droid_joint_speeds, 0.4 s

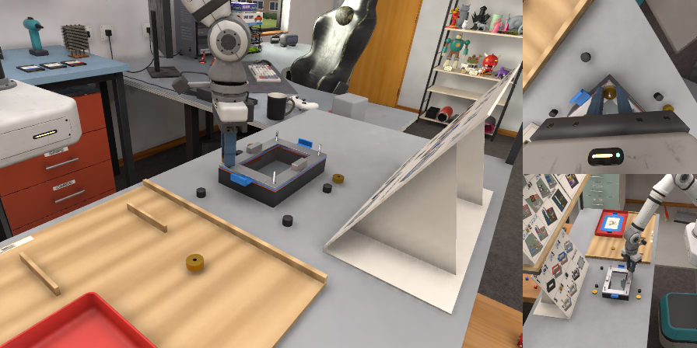R joints -32 40 105 0 35 165, 505 283 59, 0 0 -100, -73 69 0, 22. Torso joints 569. Base. Camera 881 -238 369, -44 77 -47, 85 52 6

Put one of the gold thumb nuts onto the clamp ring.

[0.00, 0.00, 0.00, 0.00, 0.00, 0.08, 0.66, 0.000, 0.000, 0.000, 0.000]
